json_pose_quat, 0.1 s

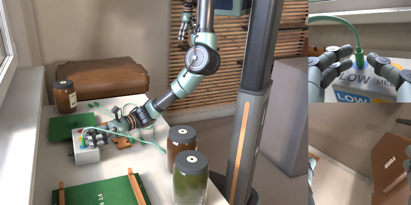R 428 -365 255, 0 0 -100, 0 100 0, 126, tips 0 -75 146, 12 74 147, -12 74 147. L 276 652 85, 37 93 -7, 92 -38 -14, 20, tips 0 19 146, 12 -18 147, -12 -18 147. Base. Camera -359 1209 604, 50 -76 -42, -84 -55 1
{"right": {"position": [0.428, -0.365, 0.255], "rotation": [0.001, 0.000, -1.000, 0.000], "gripper": 0.126, "thumb": [0.000, -0.075, 0.146], "index": [0.012, 0.074, 0.147], "middle": [-0.012, 0.074, 0.147]}, "left": {"position": [0.276, 0.652, 0.085], "rotation": [0.420, -0.633, -0.368, -0.536], "gripper": 0.020, "thumb": [0.000, 0.019, 0.146], "index": [0.012, -0.018, 0.147], "middle": [-0.012, -0.018, 0.147]}, "base": [0.000, 0.000, 0.000]}

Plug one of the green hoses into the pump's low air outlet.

{"right": {"position": [0.427, -0.366, 0.255], "rotation": [0.001, 0.000, -1.000, -0.001]}, "left": {"position": [0.265, 0.630, 0.096], "rotation": [0.409, -0.592, -0.425, -0.549], "gripper": 0.022, "thumb": [0.000, 0.020, 0.145], "index": [0.012, -0.019, 0.146], "middle": [-0.012, -0.019, 0.146]}}
